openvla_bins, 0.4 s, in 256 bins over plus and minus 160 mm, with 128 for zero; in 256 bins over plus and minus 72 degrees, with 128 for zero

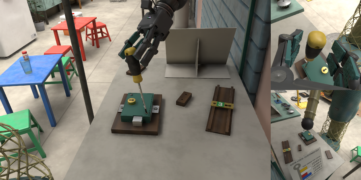R -2 -94 660, -51 83 -23, -58 -14 81, 62. Camera 1276, -8 -85 -52

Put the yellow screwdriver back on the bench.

128 128 129 126 120 125 142
